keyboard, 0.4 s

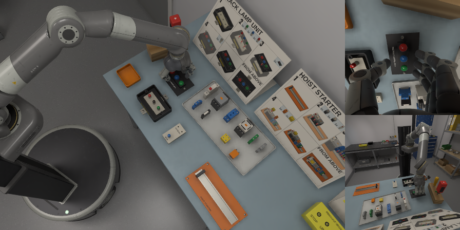R 23 1221 629, 0 100 1, 87 0 49, 60, tips 0 -43 176, 30 41 178, 0 41 178, -30 41 178. Camera 1287, 0 94 33, 100 0 0

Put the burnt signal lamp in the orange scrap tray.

> a11 r16 s14 i3 e14 j1
